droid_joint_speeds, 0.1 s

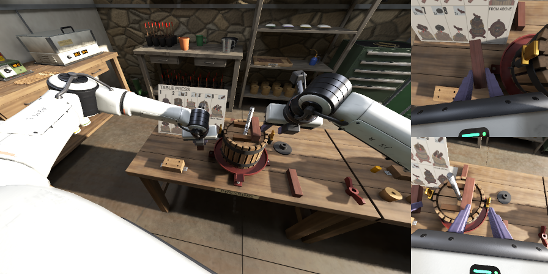R joints 80 21 -73 96 -128 84 55, 596 -30 281, 56 14 -82, 24 -97 0, 50. L joints 89 42 -109 104 -126 73 99, 550 247 134, 43 22 -88, 45 -89 0, 31. Torso joints 344. Base. Camera 144 34 616, 65 30 -70, 42 -91 0

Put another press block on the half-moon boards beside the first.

[-0.33, 0.58, -0.06, 0.46, -0.18, -0.26, 0.01, 0.58, 0.34, -0.09, 0.29, 0.07, 0.38, 0.33, -0.28, 0.83, 0.001, 0.000, 0.000, 0.00]
